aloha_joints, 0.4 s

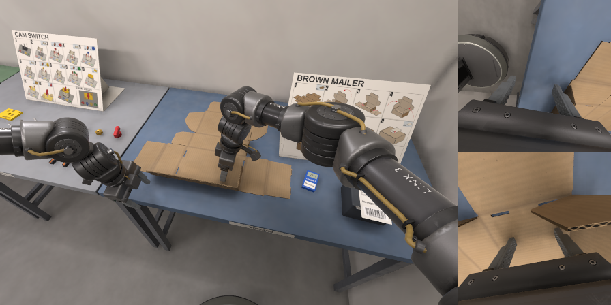R joints 76 -7 -95 47 -71 -4 64, 584 27 836, 3 13 -99, -98 18 0, 78. L joints 85 51 -114 111 -50 -13 45, 470 296 845, 14 -20 -97, 97 -15 17, 75. Torso joints 775. Base. Head 2 50. Camera 123 3 1467, 65 2 -76, 3 -100 0
[1.481, 0.885, -1.992, 1.931, -0.875, -0.222, 0.784, 0.68, 1.332, -0.120, -1.666, 0.826, -1.238, -0.068, 1.113, 0.71, 0.775, 0.000, 0.000, 0.000, 0.028, 0.869]

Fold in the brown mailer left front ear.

[1.528, 0.716, -1.994, 1.717, -0.886, -0.095, 0.788, 0.68, 1.314, -0.129, -1.680, 0.793, -1.216, -0.061, 1.092, 0.71, 0.771, 0.000, 0.000, 0.000, 0.028, 0.869]
